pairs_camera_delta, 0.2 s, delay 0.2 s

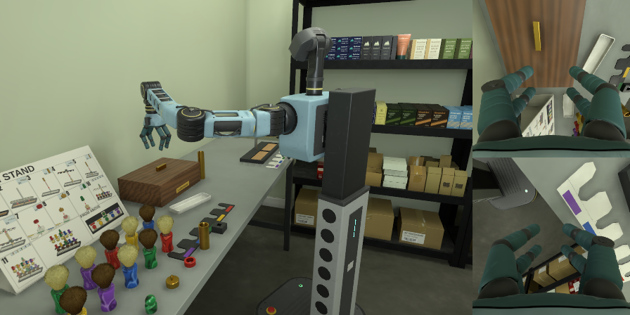R 277 -15 1634, 1 95 30, -50 -26 83, 30, tips 18 -23 131, 19 23 131, -19 23 131, -19 -23 131. L -323 -50 1265, 2 95 31, 92 11 -39, 50, tips 19 33 131, 19 -33 131, -19 -33 131, -19 33 131. Base. Camera 553, -1 -95 -30

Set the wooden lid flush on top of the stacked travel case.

done
